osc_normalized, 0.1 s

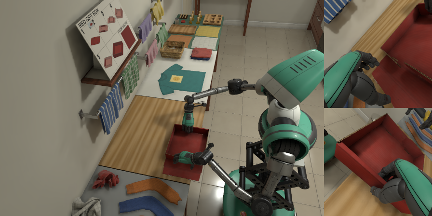R 530 -105 23, 0 -8 -100, -15 99 -8, 6, tips 18 39 124, 20 60 126, 4 59 125, -12 56 121, -27 59 108. L 507 221 96, 13 -6 -99, -92 36 -14, 78, tips 15 -1 125, 21 -91 125, 4 -97 125, -12 -97 122, -27 -94 107. Base. Camera 359 1027 1303, 23 -70 -68, -96 -26 -6

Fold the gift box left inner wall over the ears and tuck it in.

[0.000, 0.000, 0.000, 0.000, 0.000, 0.000, 0.84, -0.002, -0.013, 0.004, -0.005, 0.008, 0.001, -0.001, 0.012, 0.002, -0.001, 0.014, 0.002, 0.000, 0.000, 0.000, -0.012, 0.012, -0.003, -0.013, -0.021, -0.062, -0.21, 0.000, -0.028, 0.001, 0.000, 0.025, 0.001, 0.000, 0.027, 0.000, 0.000, 0.026, 0.000, 0.000, 0.013, 0.000, 0.000, 0.000, 0.000]
